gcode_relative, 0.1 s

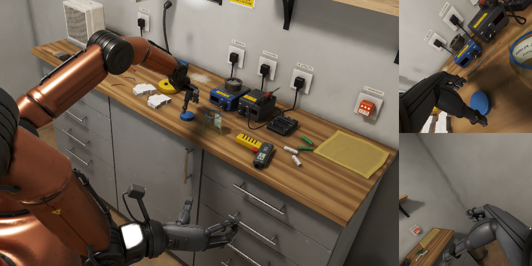R 473 -66 1131, 57 81 -16, 81 -58 -4, 81, tips 13 -10 103, 18 89 104, 3 90 105, -11 90 102. L 489 662 936, 0 1 -100, -55 -84 0, 80, tips 13 7 104, 18 -86 105, 3 -86 105, -10 -86 102. Camera 373 -574 1668, 11 82 -57, 99 -9 6

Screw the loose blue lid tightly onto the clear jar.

T1 G91 G1 X-0.4 Y0.1 Z-6.4
T2 G91 G1 X-0.2 Y0.1 Z-6.5 A0.0 B0.0 C0.0 S80.4
